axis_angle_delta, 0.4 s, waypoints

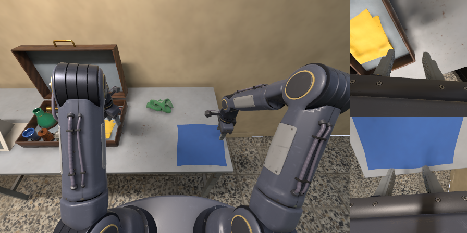R 481 -231 118, 0 0 -100, 100 -1 0, 50. L 532 311 152, 0 0 -100, -49 -87 0, 51. Base. Head 0 52. Camera 49 0 800, 62 0 -79, 0 -100 0

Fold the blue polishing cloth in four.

right position: 0.0 0.0 -1.9; rotation: 0.32 -0.94 -0.07 0.1
left position: -2.2 -16.1 0.3; rotation: 0.00 0.00 -1.00 27.2
base: 0.0 0.0 0.0
